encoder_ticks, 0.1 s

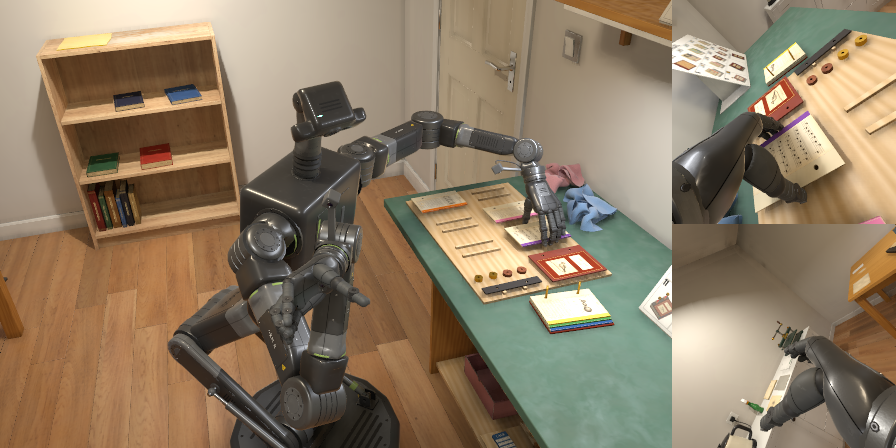R joints 61 33 -3 137 128 113 -84, 381 -479 391, 78 -62 4, -62 -78 0, 96, tips 15 -12 123, 21 106 124, 4 106 125, -13 107 122, -28 104 102. L joints 88 80 -81 87 115 -60 -48, 499 442 30, 1 -1 -100, -69 72 -1, 95, tips 15 8 124, 21 -102 125, 4 -102 126, -12 -102 121, -28 -107 100. Torso joints 179. Base. Camera 758 -1066 955, -44 74 -51, 88 48 -6
2739,2420,2015,3607,3499,3334,1089,96,15,-12,123,21,106,124,4,106,125,-13,107,122,-28,104,102,3051,2959,1129,3033,3359,1365,1504,95,15,8,124,21,-102,125,4,-102,126,-12,-102,121,-28,-107,100,179,0,0,2048

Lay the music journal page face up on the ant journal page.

2739,2420,2015,3607,3499,3334,1089,96,15,-12,123,21,106,124,4,106,125,-13,107,122,-28,104,102,3059,2960,1136,3035,3356,1351,1513,81,15,2,125,21,-99,126,4,-100,126,-12,-101,121,-28,-106,101,179,0,0,2048
